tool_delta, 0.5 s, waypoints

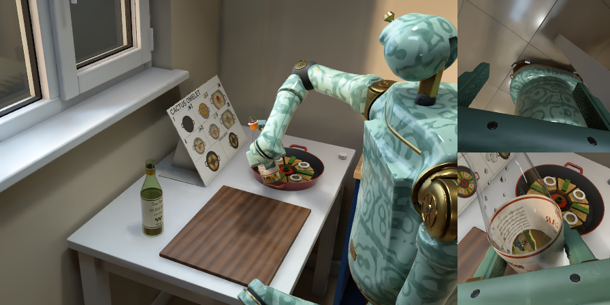R 145 733 1379, 8 57 81, 93 -34 15, 61. L 92 953 764, 0 100 0, 4 0 100, 110. Base. Camera 1662, 2 46 89, 100 -4 0

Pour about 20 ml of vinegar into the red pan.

R523404480535523508490 L500500500 B500500500
